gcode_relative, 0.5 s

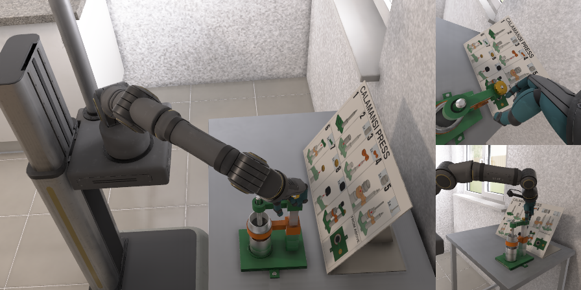R 488 -349 1040, 0 0 -100, 90 43 -1, 23, tips 12 14 104, 13 63 105, 5 37 62. Base. Camera 383 -985 1896, -4 70 -71, 100 -1 -8

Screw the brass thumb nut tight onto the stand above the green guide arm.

G91 G1 X4.4 Y24.5 Z-1.6 A0.0 B0.0 C0.0 S24.2
